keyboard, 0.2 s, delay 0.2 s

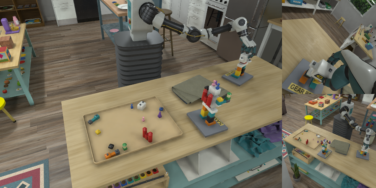R 733 636 1249, 0 100 1, 61 1 -79, 38, tips 15 20 124, 24 73 125, 7 73 125, -10 43 56, -22 42 51. Base. Camera 833, 0 62 79, 100 1 0

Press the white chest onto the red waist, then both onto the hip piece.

> z7 thumb 0 -5 1 index 0 5 0 middle 0 5 0
